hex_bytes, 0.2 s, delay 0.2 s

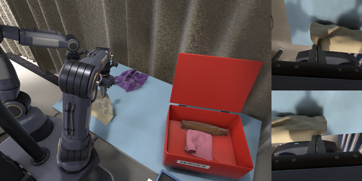R -170 665 622, -9 99 -14, 84 0 -54, 2. L -336 667 729, -9 99 -14, 84 0 -54, 2. Base. Camera 868, 0 72 70, 100 0 0

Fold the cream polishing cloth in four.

8B77FF85C8137D97FEFFF8B47FE8588047CC7FCFF8800800800
